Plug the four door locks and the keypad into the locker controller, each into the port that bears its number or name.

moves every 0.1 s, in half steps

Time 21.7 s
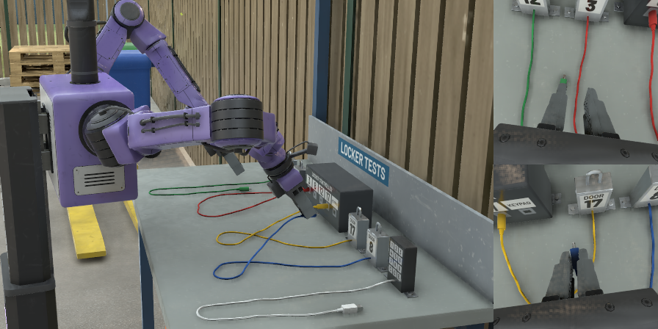C516 R537641638552584516530499405011e497566551 L493643735554584507513500401026e411533747

R487500646503504501500 L465508523
R488500643
R488500643503504501500 L495502503
R488500643500504500500
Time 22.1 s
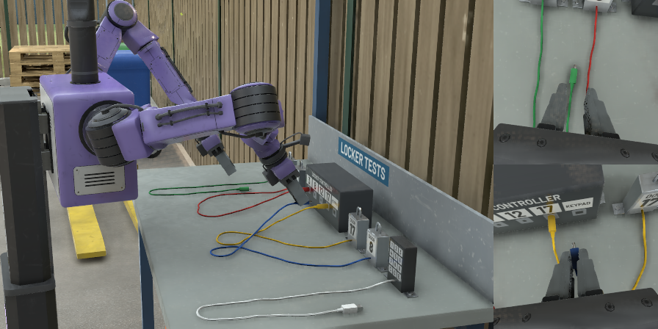C516 R535641662552584515528500404011e504565575 L488644738554584506512499401026e406534749

R487498646
R489500642500504500500 L498500501
R496512626
R507526603502502499500
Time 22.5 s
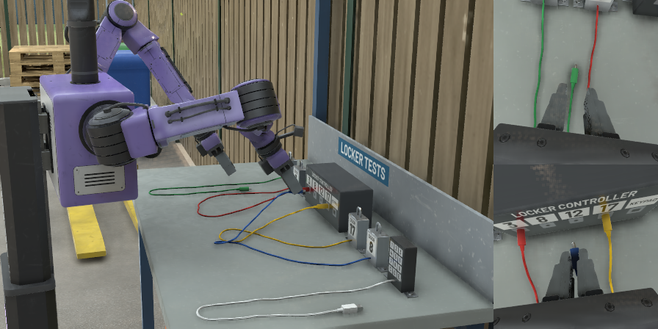C516 R533642685552585513525500403011e503568599 L488644738554584506512500401026e406534749

R516536568502502499500
R519538537
R516526514
R511514502
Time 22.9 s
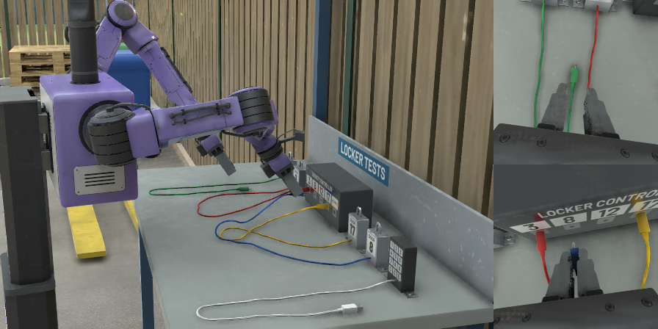C516 R535647695552584513524500403011e501573608 L488644738554584506512500401026e406534749

hold
hold
hold
hold
hold
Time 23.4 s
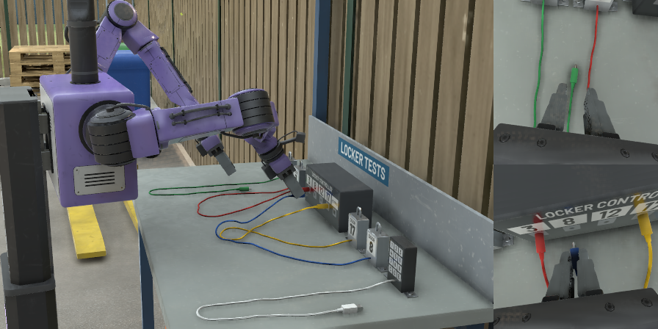C516 R536648694552584513524500403011e501574608 L488644738554584506512500401026e406534749

hold
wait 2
R510500501
R521500503
R529500505
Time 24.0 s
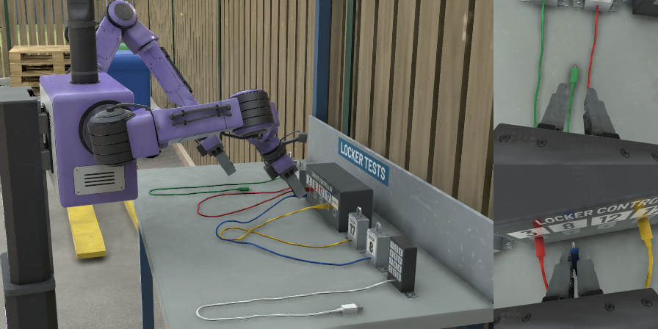C516 R538648695552584513525500403011e501574608 L488644738554584506512500401026e406534749

R533500507
R531500508501500497500
R530500509502500496500
R528500506501500494500
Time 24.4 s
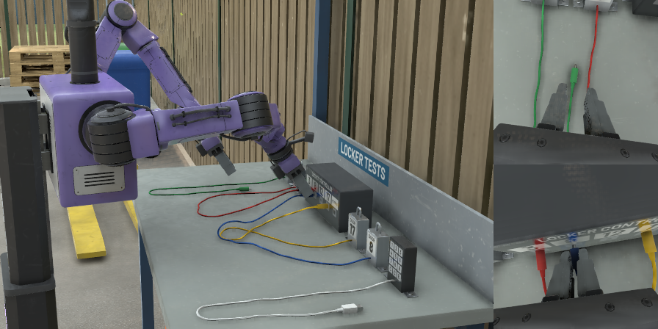C516 R542648696552584513524500403011e501576610 L488644738554584506512500401026e406534749

R528500506
R528500506501500494500
hold
hold
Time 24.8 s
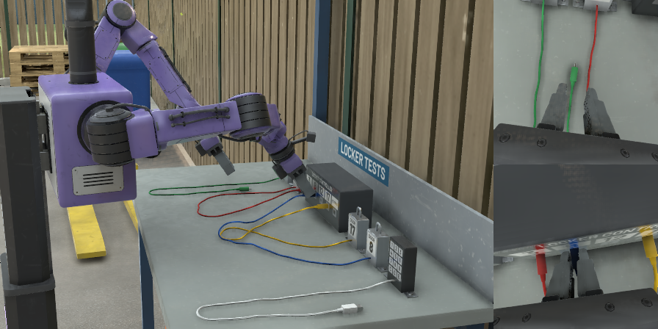C516 R543648696553584513524500403011e501576611 L488644738554584506512500401026e406534749

hold
hold
L509510503500498500500
R517500504 L518520505
R511500502 L529538508500496500500e532534517
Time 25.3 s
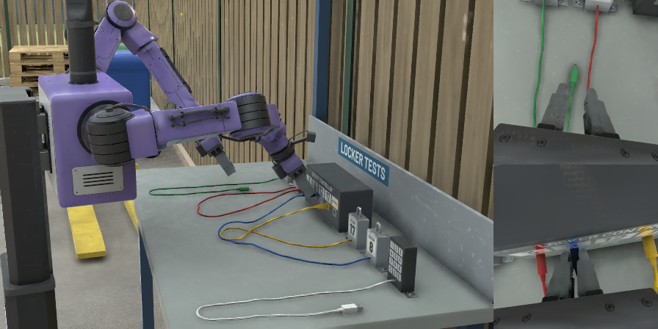C516 R543648696553584513524500403011e501576611 L488645738554584507513500401026e407535750

R508500502502500499500 L539554508500496500500
R506500501 L540560507
R500498500 L538556507500498500500
L528542506
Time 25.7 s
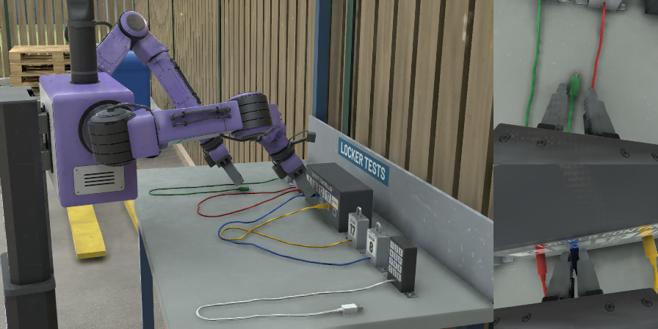C516 R543648696553584513524500403011e501576610 L494653739554584508514500401026e415543753

R497498499500500500500 L519530504
L510516501
hold
hold
